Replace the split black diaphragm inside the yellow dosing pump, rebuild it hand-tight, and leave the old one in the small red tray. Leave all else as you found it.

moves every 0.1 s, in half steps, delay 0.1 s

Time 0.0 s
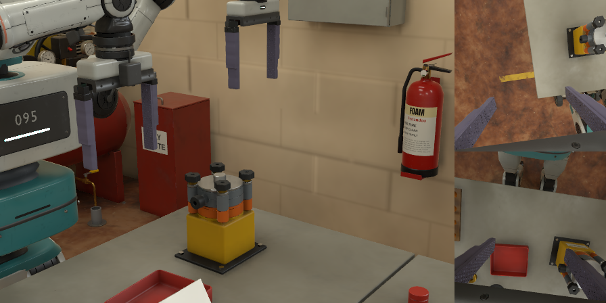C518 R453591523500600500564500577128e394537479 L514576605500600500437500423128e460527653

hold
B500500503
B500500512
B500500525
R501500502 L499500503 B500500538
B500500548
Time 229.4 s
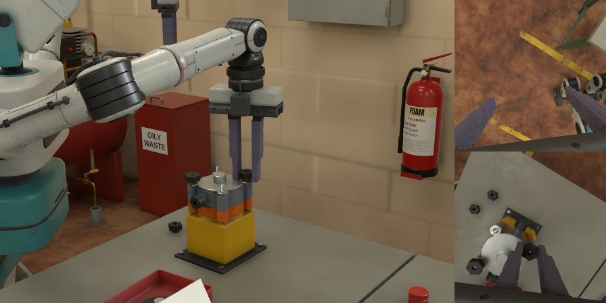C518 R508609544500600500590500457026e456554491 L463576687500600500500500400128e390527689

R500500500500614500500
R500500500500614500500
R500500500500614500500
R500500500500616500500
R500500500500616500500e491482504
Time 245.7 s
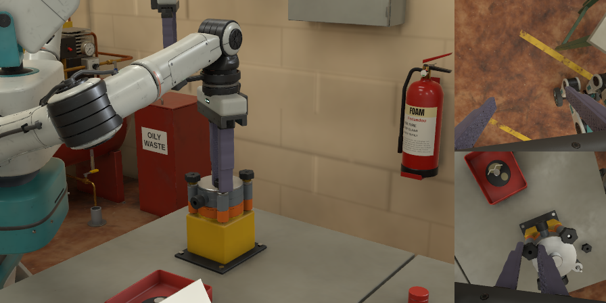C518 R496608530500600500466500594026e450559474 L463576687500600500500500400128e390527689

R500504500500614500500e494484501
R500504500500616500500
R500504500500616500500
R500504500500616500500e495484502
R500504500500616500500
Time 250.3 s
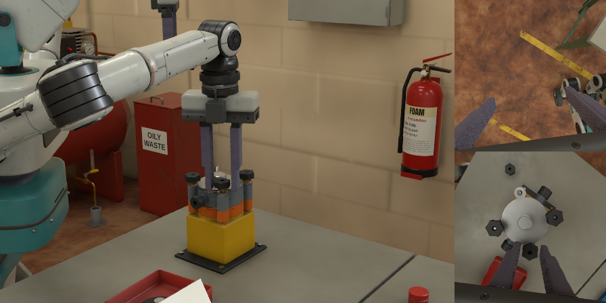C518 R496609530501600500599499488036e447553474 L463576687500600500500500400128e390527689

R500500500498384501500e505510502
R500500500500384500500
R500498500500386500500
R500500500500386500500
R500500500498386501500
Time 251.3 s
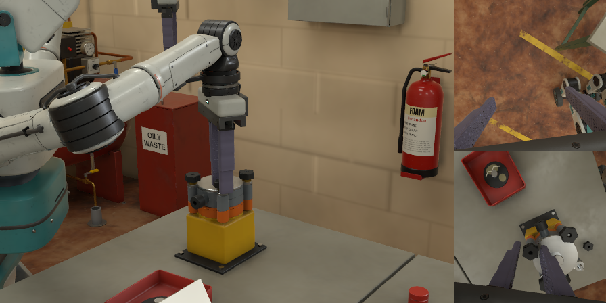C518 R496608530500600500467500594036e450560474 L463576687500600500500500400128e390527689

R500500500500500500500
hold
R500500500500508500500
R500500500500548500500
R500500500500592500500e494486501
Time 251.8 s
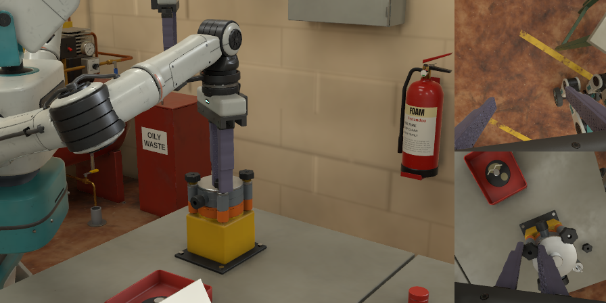C518 R496608530500600500467500595026e450560474 L463576687500600500500500400128e390527689

R500500500500612500500
R500500500500614500500
R500500500500614500500
R500500500500614500500e494484501
R500500500500614500500
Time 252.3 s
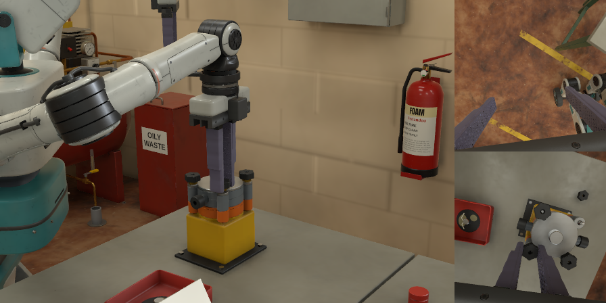C518 R496608530500600500561500579026e449557474 L463576687500600500500500400128e390527689

R500500500500614500500
R500500500500616500500e492484501
R500500500500616500500
R500500500500614500500
R500500500500614500500e492482501
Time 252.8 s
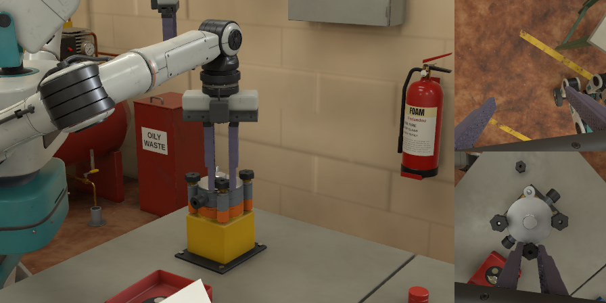C518 R496608530500600500598500482026e447553475 L463576687500600500500500400128e390527689

R500500500500614500500
R500502500500614500500
R500502500500614500500e491480504
R500502500500614500500
R500502500500616500500
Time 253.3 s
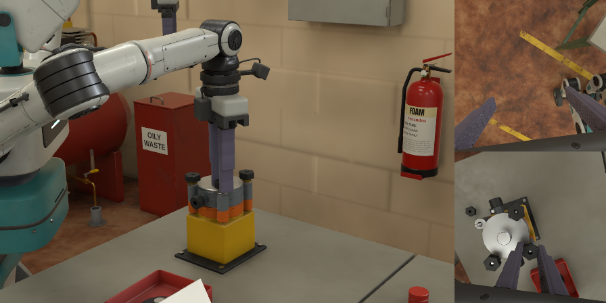C518 R496608530500600500530500404026e445548476 L463576687500600500500500400128e390527689

R500502500500616500500
R500502500500614500500e489478509
R500502500500614500500
R500502500500614500500
R500502500500614500500
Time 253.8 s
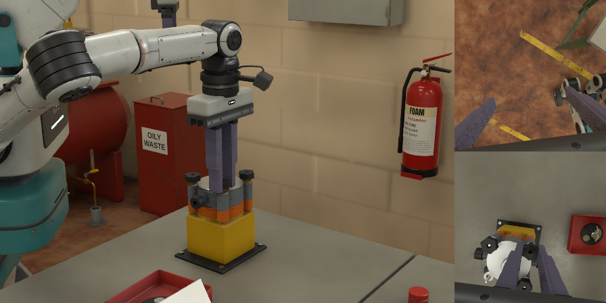C518 R496609530500600500429500430026e443542478 L463576687500600500500500400128e390527689

R500502500500614500500
R500502500500606500510e489474514
R500502500500566500500
R500502500500524500500
hold
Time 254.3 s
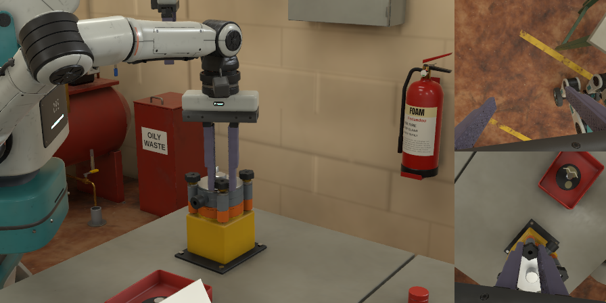C518 R496609530500600500401500516032e440537480 L463576687500600500500500400128e390527689

hold
hold
R500498500500450500500
R500498500500402500500
R502500499500388500500
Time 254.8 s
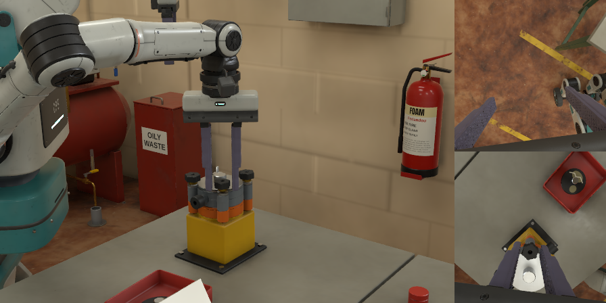C518 R496609530500600500400500492036e441538480 L463576687500600500500500400128e390527689

R500502500500386500500
R500502500500386500500e507518490
R500500500500386500500
R500498500500386500500
R500500500500386500500
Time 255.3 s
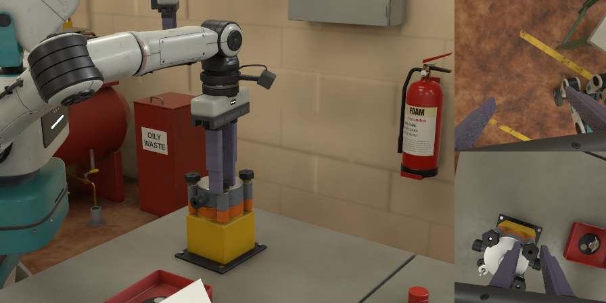C518 R496609530500600500461500408036e444544477 L463576687500600500500500400128e390527689

R500500500500386500500
R500500500500386500500e506516493
R500502500500384500500
R500500500500384500500
R500500500500386500500e505514496
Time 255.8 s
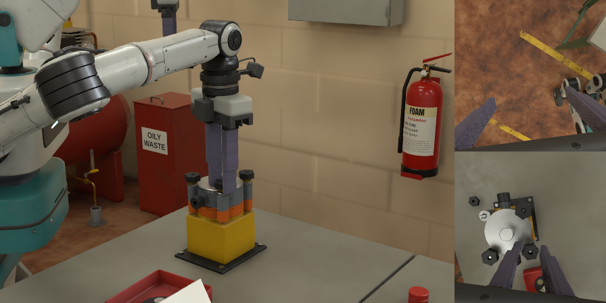C518 R496609530500600500564500423036e446549475 L463576687500600500500500400128e390527689

R500500500500386500500
R500500500500386500500
R500500500501386502500
R500500500500386500500e503512497
R500502500500386500500
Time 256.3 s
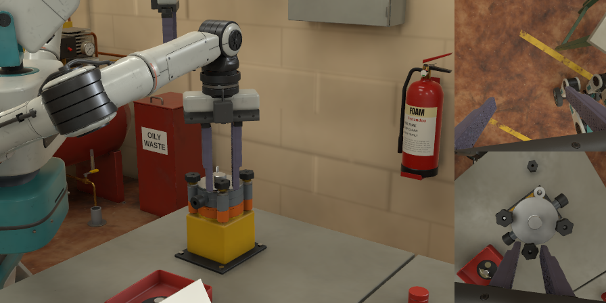C518 R497609530500600500598500521036e448554474 L463576687500600500500500400128e390527689

R500500500500386500500
R500500500500386500500
R500500500500386500500e504510500
R500500500498386501500
R500500500498386501500
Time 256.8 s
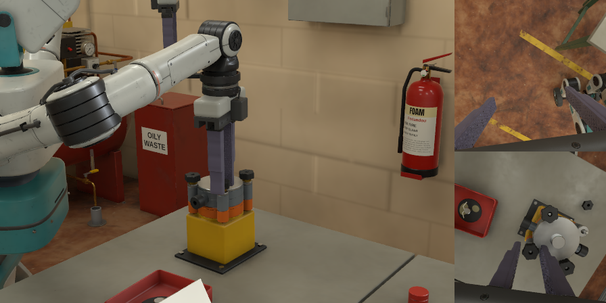C518 R496609530500600500527500596036e449558474 L463576687500600500500500400128e390527689

R500500500500392500464
R500500500500434500500
R500500500500478500500
hold
hold
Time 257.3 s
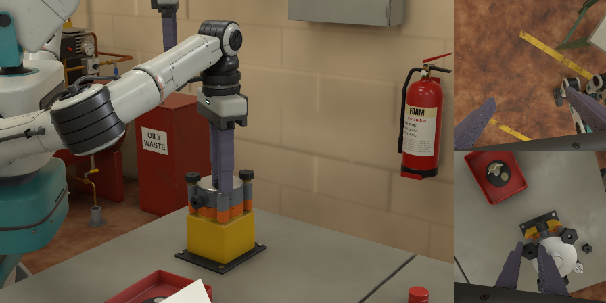C518 R496609530500600500466500594026e451561474 L463576687500600500500500400128e390527689

hold
R500500500500508500500
R500502500500548500500e496488500
R500502500500592500500
R500502500500610500500
R500502500500614500500
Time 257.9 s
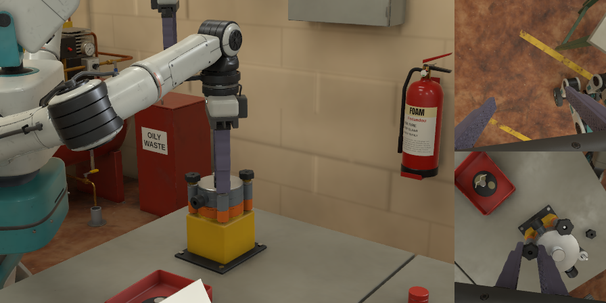C518 R496609530500600500501500600026e450559474 L463576687500600500500500400128e390527689

R500502500500614500500e494484501
R500502500500614500500
R500502500500616500500
R500502500500616500500
R500502500500614500500e493482503
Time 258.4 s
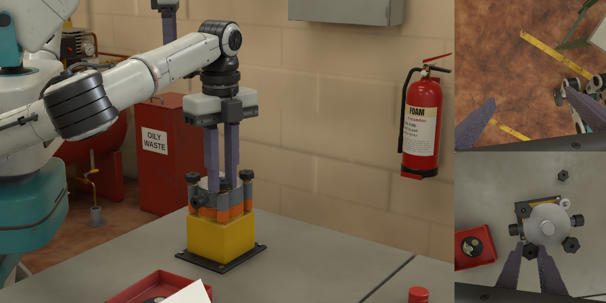C518 R496609530500600500589500545026e448555474 L463576687500600500500500400128e390527689

R500502500500614500500
R500502500500614500500
R500502500500614500500
R500502500500614500500e493480503
R500502500500614500500
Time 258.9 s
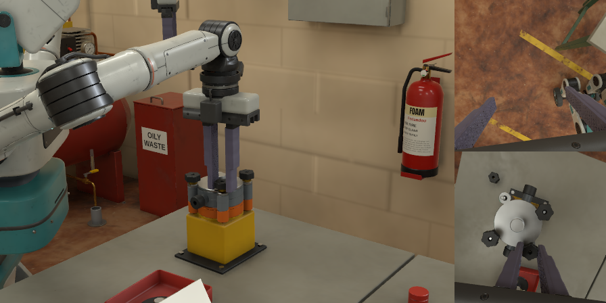C518 R496609530500600500582500442026e447551475 L463576687500600500500500400128e390527689

R500502500500614500500
R500502500500616500500
R500502500500616500500e490478507
R500502500500614500500
R500502500500614500500
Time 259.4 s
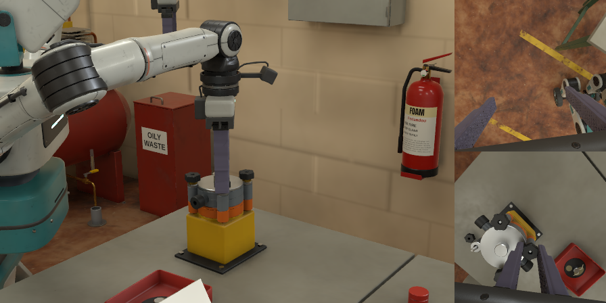C518 R496609530500600500486500401026e444546476 L463576687500600500500500400128e390527689

R500502500500614500500
R500502500500614500500e489476509
R500502500500614500500
R500502500500614500500
R500502500500606500510
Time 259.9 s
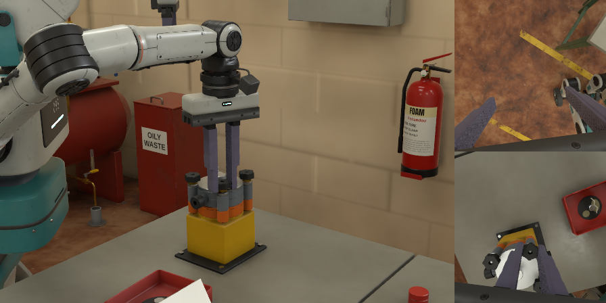C518 R496609530500600500406500466026e442540478 L463576687500600500500500400128e390527689

R500502500500566500500
R500502500500524500500
hold
hold
hold
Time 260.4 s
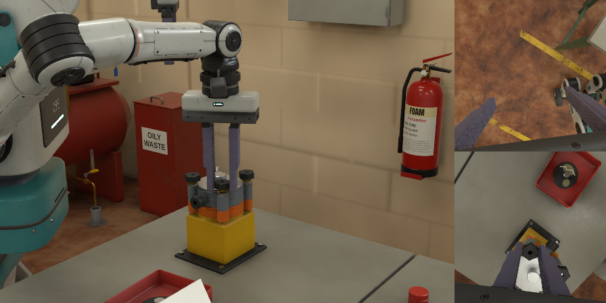C518 R496609530500600500402500518036e441537480 L463576687500600500500500400128e390527689

hold
hold
R500500500500452500500
R500500500500402500500e508516492
R500500500500386500500
R500498500500386500500
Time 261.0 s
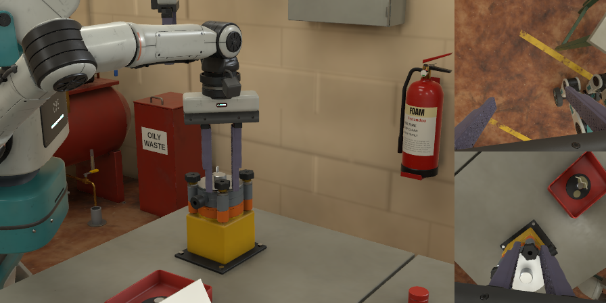C518 R496609530500600500402500481036e441539479 L463576687500600500500500400128e390527689

R500500500500386500500
R502502499500386500500
R500500500500386500500e508518492
R500500500500386500500
R500500500500386500500
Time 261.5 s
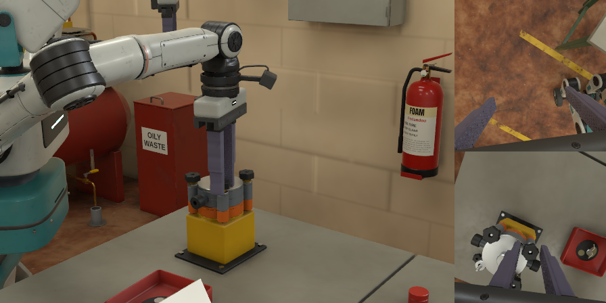C518 R496609530500600500471500404036e444546476 L463576687500600500500500400128e390527689

R500500500500386500500
R500500500500386500500e505514496
R500500500500386500500
R500500500500386500500
R500502500500386500500
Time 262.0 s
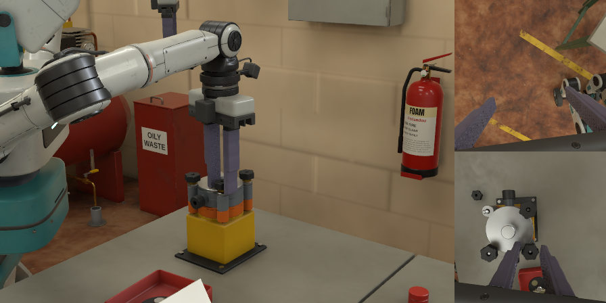C518 R496609530500600500571500430036e446551475 L463576687500600500500500400128e390527689

R500500500500384500500e505512498
R500500500500384500500
R500500500500386500500
R500502500500386500500
R500500500498386501500e505510502
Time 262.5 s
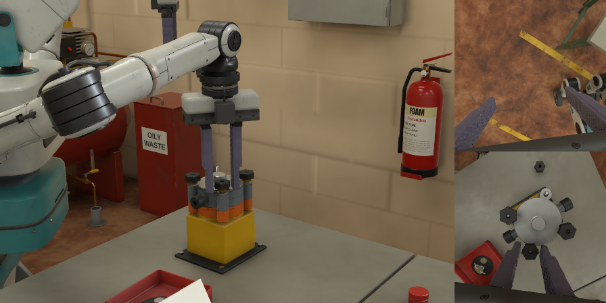C518 R496609530501600500595499531036e448555474 L463576687500600500500500400128e390527689

R500500500498386501500
R500500500500386500500
R500500500500386500500
R500500500500386500500e505508502
R500500500498394501464
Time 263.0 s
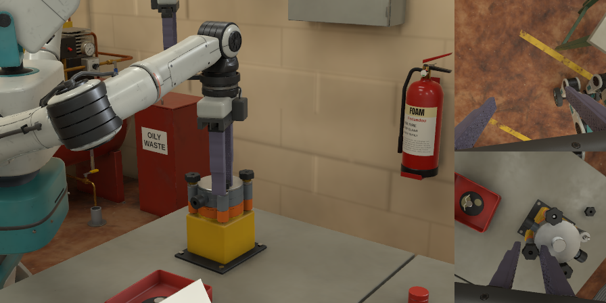C518 R496609530500600500516500599036e450559474 L463576687500600500500500400128e390527689

R500500500498434501500
R500500500500476500500
hold
hold
hold
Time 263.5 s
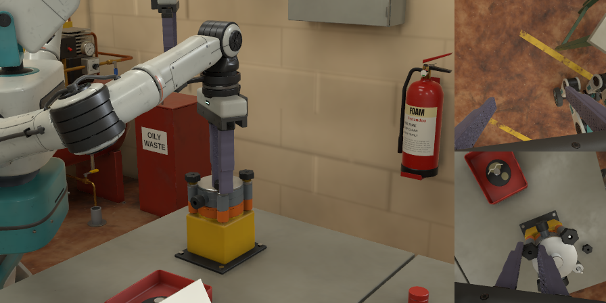C518 R496609530500600500465500594026e450561474 L463576687500600500500500400128e390527689

R500500500500510500500
R500500500500550500500
R500500500500592500500
R500500500500610500500e493484499
R500500500500614500500
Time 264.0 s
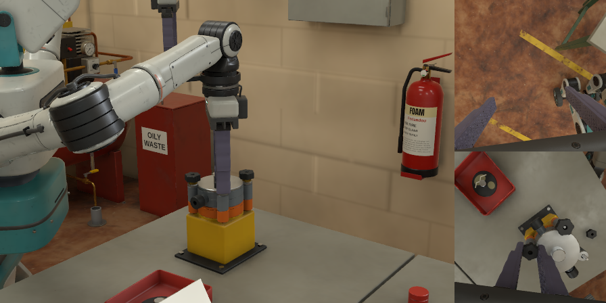C518 R496609530500600500501500600026e450560474 L463576687500600500500500400128e390527689

R500502500500614500500
R500502500500614500500
R500502500500614500500e492482501
R500502500500614500500
R500502500500614500500
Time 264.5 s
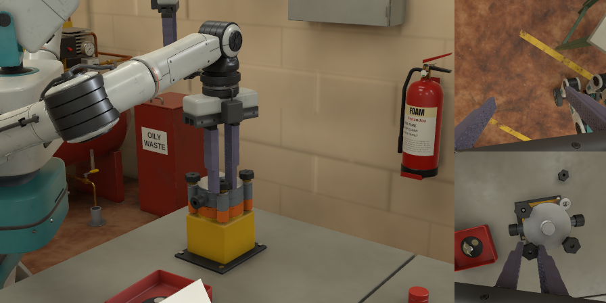C518 R496609530500600500589500546026e448555474 L463576687500600500500500400128e390527689

R500502500500614500500
R500502500500616500500
R500502500500616500500e493480503
R500502500500614500500
R500502500500614500500
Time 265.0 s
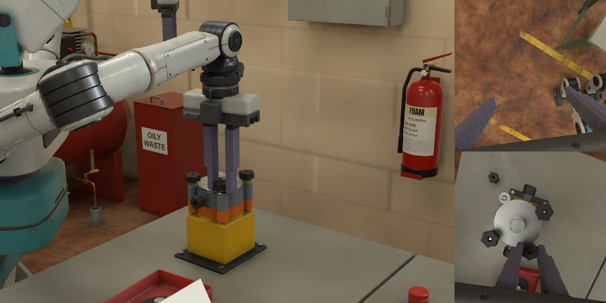C518 R496609530500600500581500442026e447551475 L463576687500600500500500400128e390527689

R500502500500614500500
R500502500500614500500e490478507
R500502500500614500500
R500502500500614500500
R500502500500614500500
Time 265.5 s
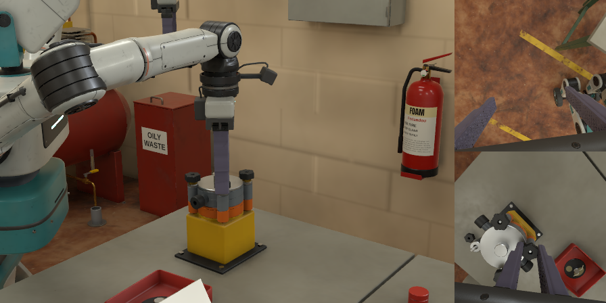C518 R496609530500600500486500401026e444546476 L463576687500600500500500400128e390527689

R500502500500616500500
R500502500500616500500e490474511
R500502500500614500500
R500502500500614500500
R500502500500606500510
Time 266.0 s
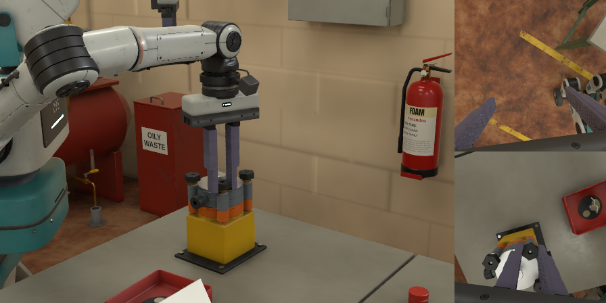C518 R496609530500600500406500466026e442540478 L463576687500600500500500400128e390527689

R500502500500566500500
R500502500500524500500
hold
hold
hold
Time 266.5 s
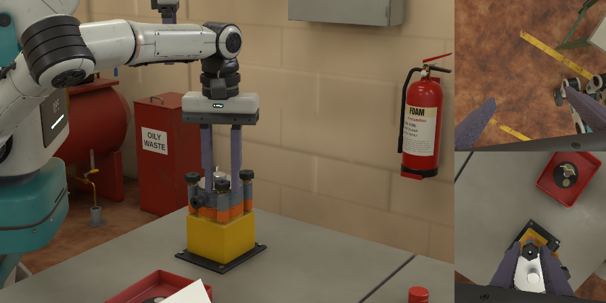C518 R496609530500600500402500518036e441538480 L463576687500600500500500400128e390527689

R500498500500450500500
R500500500500402500500e507516490
R502500499500386500500
R499500498500386500500
R500500500500386500500
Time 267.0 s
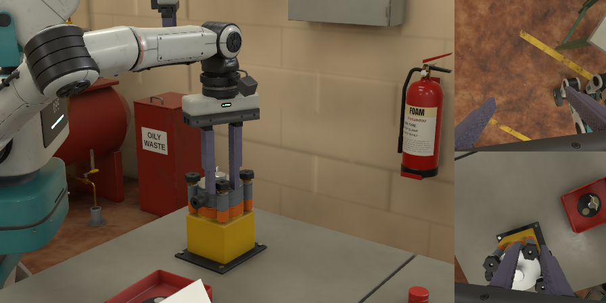C518 R496609530500600500413500451036e442541478 L463576687500600500500500400128e390527689

R500500500500386500500
R500500500500386500500e508516494
R500500500500386500500
R500500500500386500500
R500500500500386500500
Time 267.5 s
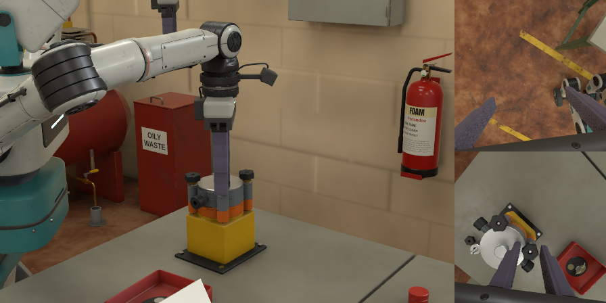C518 R496609530500600500503500400036e445547476 L463576687500600500500500400128e390527689

R500500500500386500500
R500500500500386500500e505514498
R500500500500386500500
R500500500500386500500
R500500500500386500500
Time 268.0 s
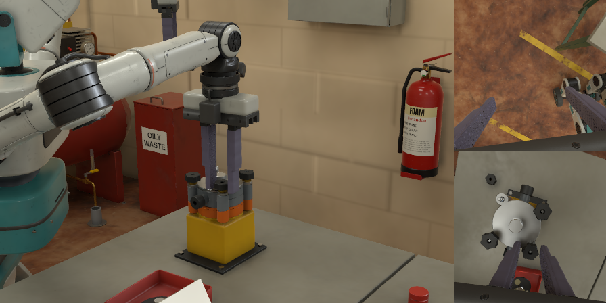C518 R496609530500600500590500457036e447552474 L463576687500600500500500400128e390527689

R500500500500386500500e504510500
R500500500500384500500
R500500500500384500500
R500500500498386501500
R500500500498386501500e507512501
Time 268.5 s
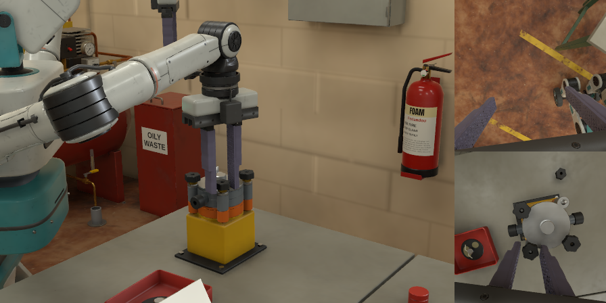C518 R496609530500600500580500560036e448556474 L463576687500600500500500400128e390527689

R500500500500386500500
R500500500500386500500
R500500500500386500500e503506501
R500500500500394500464
R500500500500434500500
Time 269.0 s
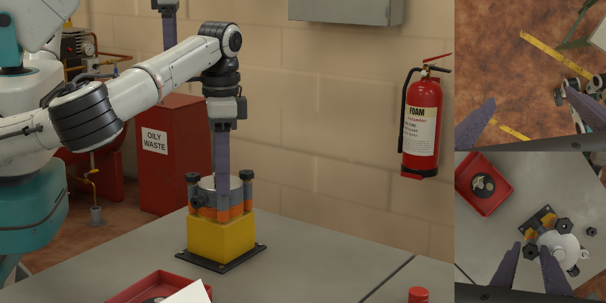C518 R496609530500600500484500599036e450560474 L463576687500600500500500400128e390527689

hold
R500500500500496500500
R500500500500508500500
R500500500498548501500
R500500500498592501500
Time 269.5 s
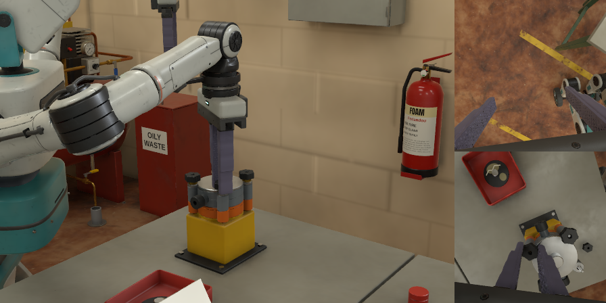C518 R496609530500600500472500596026e450561474 L463576687500600500500500400128e390527689

R500500500500610500500
R500500500500614500500e494482501
R500500500500614500500
R500500500500614500500
R500500500500614500500
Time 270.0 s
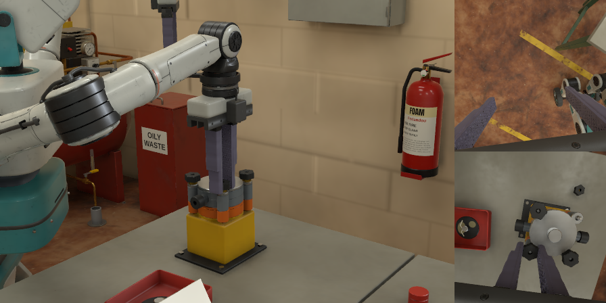C518 R496609530500600500569500572026e449557474 L463576687500600500500500400128e390527689

R500500500500614500500e495484502
R500500500500612500500
R500500500500612500500
R500500500500614500500e493482503
R500500500500614500500
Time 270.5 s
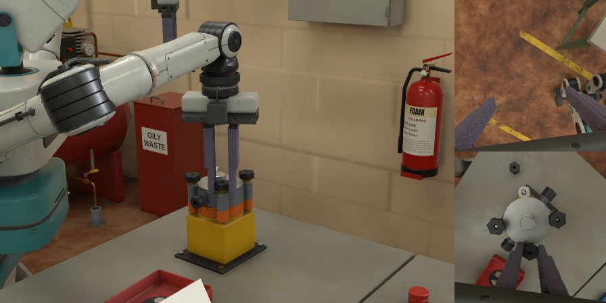C518 R496609530500600500596500473026e448554474 L463576687500600500500500400128e390527689

R500500500500614500500
R500500500500614500500
R500500500500614500500e491480504
R500500500500614500500
R500500500500614500500
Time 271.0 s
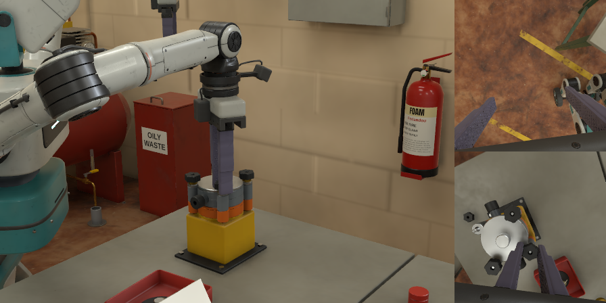C518 R497609530500600500521500402026e446549475 L463576687500600500500500400128e390527689

R500500500500614500500e490478507
R500500500500614500500
R500500500500614500500
R500500500500612500500
R500500500500608500500e489478509
